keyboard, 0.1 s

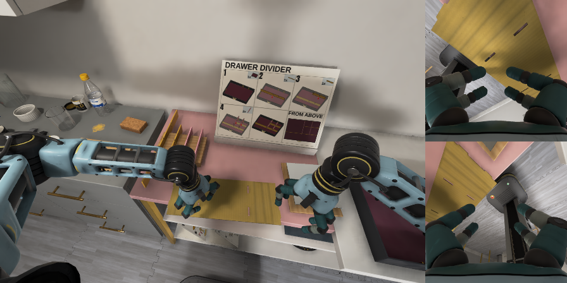R 213 475 174, -17 98 -8, 62 4 -79, 65, tips 19 -41 125, 19 41 125, -19 41 125, -19 -40 125. L -38 562 240, 17 99 3, 72 -14 68, 27, tips 19 21 109, 19 -22 109, -19 -22 109, -19 22 109. Base. Head 10 49. Camera 619, 0 75 66, 100 0 0

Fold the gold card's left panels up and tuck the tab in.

R> a6 f2 w2 i1 q6 j1 x1 L> a3 w1 e2
